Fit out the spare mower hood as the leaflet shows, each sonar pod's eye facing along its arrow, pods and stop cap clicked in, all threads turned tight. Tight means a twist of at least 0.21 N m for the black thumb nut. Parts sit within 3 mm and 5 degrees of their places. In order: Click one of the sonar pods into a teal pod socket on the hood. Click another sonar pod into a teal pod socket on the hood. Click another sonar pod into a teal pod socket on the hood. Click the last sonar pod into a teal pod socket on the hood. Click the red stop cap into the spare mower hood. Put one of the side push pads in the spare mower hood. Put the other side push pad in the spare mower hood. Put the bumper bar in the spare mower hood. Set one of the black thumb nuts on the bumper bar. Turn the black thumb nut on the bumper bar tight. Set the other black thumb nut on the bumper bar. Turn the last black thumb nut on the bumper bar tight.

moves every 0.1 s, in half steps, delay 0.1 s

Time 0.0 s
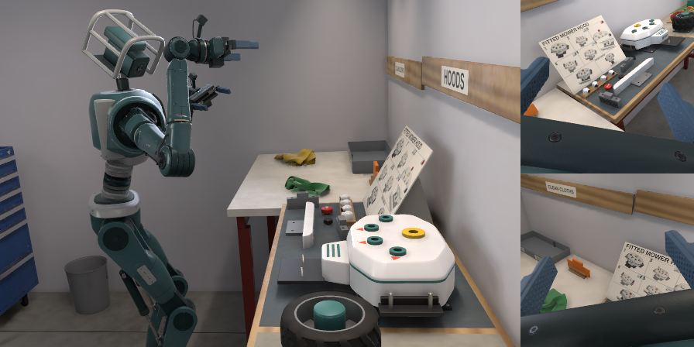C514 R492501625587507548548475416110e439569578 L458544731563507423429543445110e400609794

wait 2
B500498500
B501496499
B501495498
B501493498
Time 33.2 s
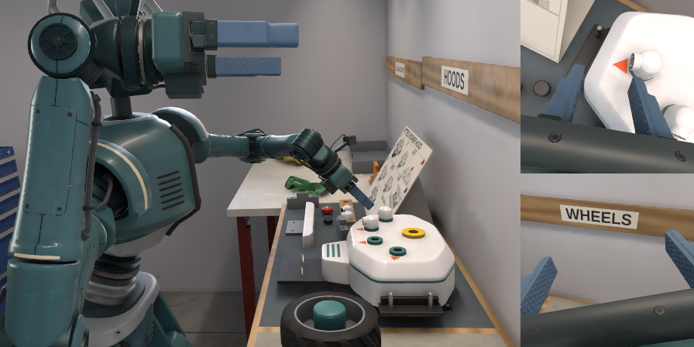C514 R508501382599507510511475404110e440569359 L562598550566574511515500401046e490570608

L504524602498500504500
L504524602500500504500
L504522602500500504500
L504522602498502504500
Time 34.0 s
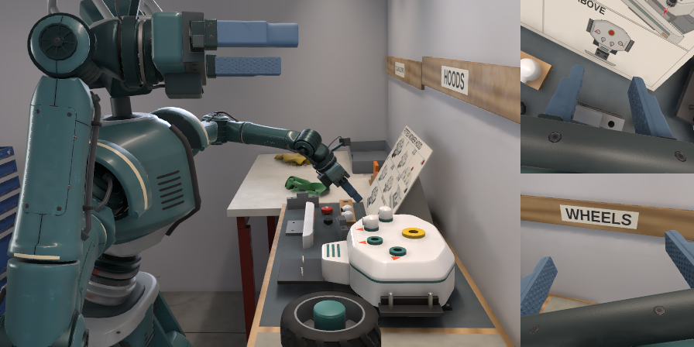C514 R508501382599507510511475404110e440569359 L564608596561578509514500401046e463556623

L504522602498502504500
L504524602500502504500
L504522602500500504500
L504524596500500504500
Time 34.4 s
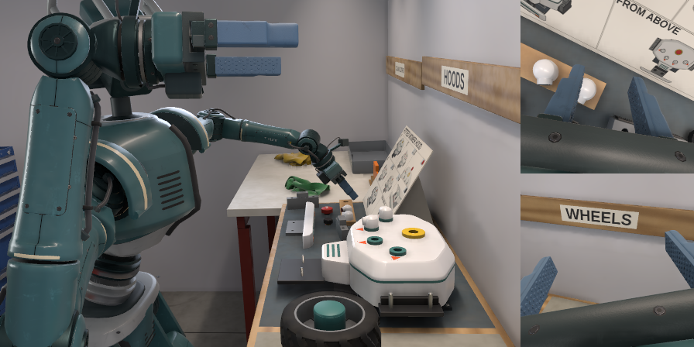C514 R508501382599507510511475404110e440569359 L565613619559580508513500401046e459554624

L503526584
L502526558500500502500
L501524530
L501514512
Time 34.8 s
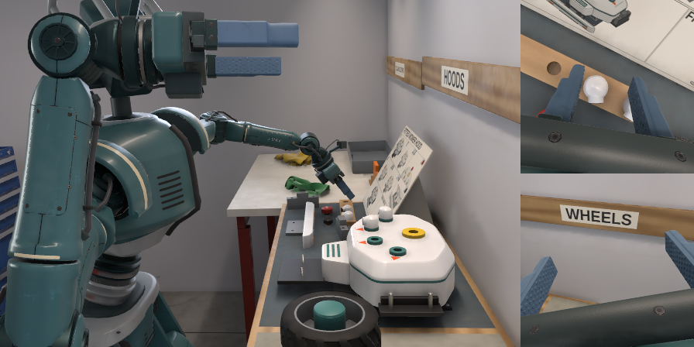C514 R508501382599507510511475404110e440569359 L565619635557582507513499401046e461556624

hold
L500500500
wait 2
L498508500
L496518500
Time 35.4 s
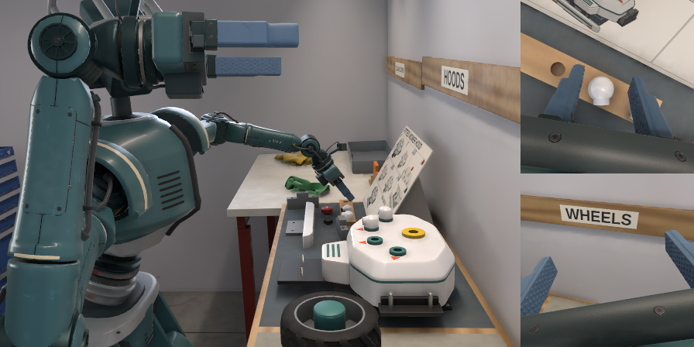C514 R508501382599507510511475404110e440569359 L565620636557582507513500401046e461556623

L496528500
L496532500500498500500
L498532500
L500530500
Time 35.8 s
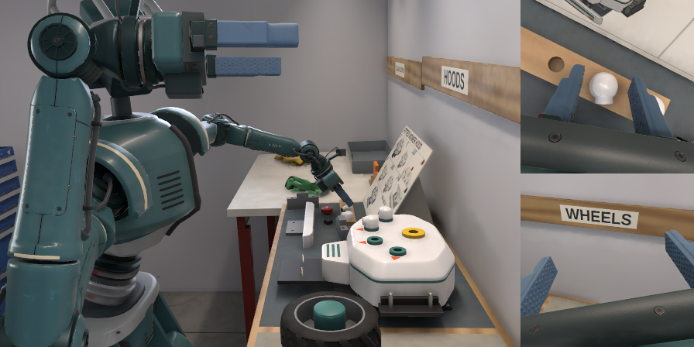C514 R508501382599507510511475404110e440569359 L565626636557582508513500401046e462558623

L500522500
L500510500
L500502500
hold
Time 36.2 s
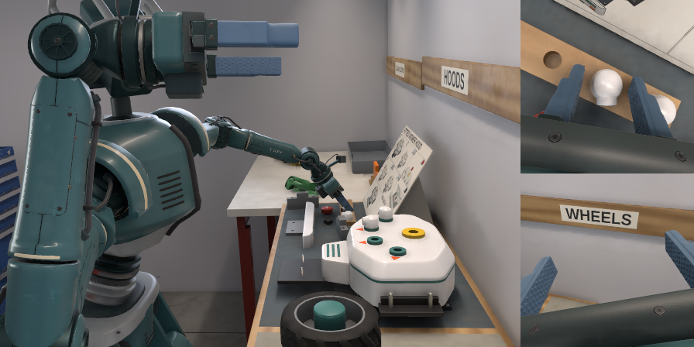C514 R508501382599507510511475404110e440569359 L565630636557582508514500401046e463559623

L500500500500500500460
L500500500500500500460
L500500500500500500460
L500500500500500500466
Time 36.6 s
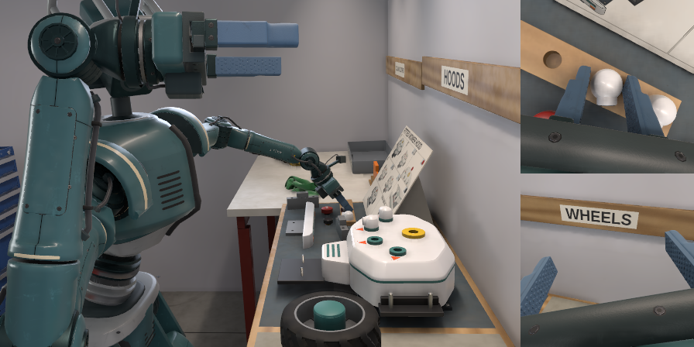C514 R508501382599507510511475404110e440569359 L565630636557582508514500401030e463559623

hold
hold
L500498500
L500494500
L500484500
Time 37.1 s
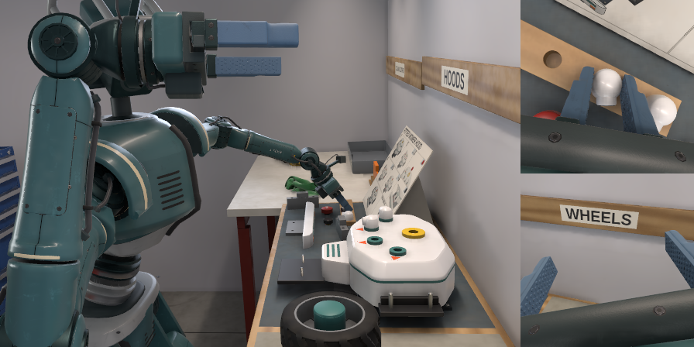C514 R508501382599507510511475404110e440569359 L564630636557582508514500401028e463559623

L500472500
L500468500
L500474500
L502482500
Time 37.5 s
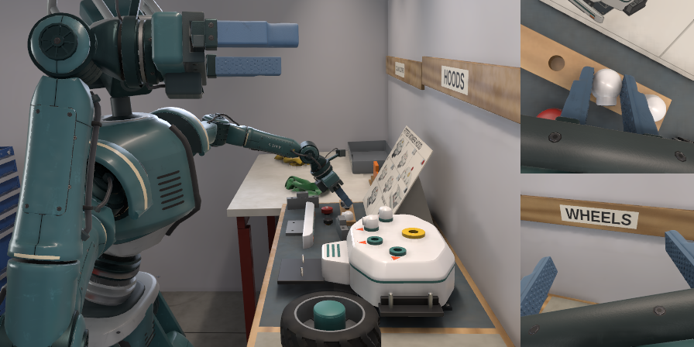C514 R508501382599507510511475404110e440569359 L564624636557582508514500401028e462557623

hold
L500498500
hold
hold
L500488482500498500500
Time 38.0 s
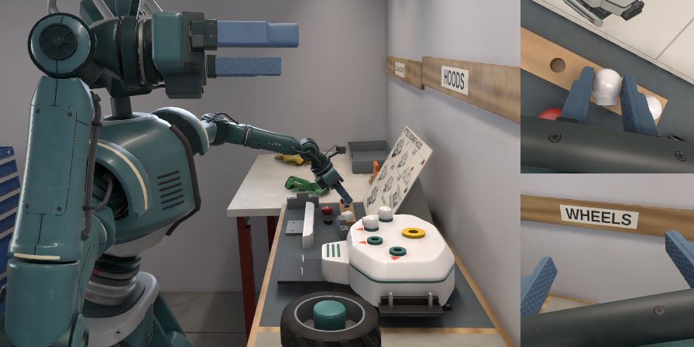C514 R508501382599507510511475404110e440569359 L565623636557582508514500401028e461557623

L500474460500494500500
L498460438500490502500
L498450422500488502500
L499444416500486500500
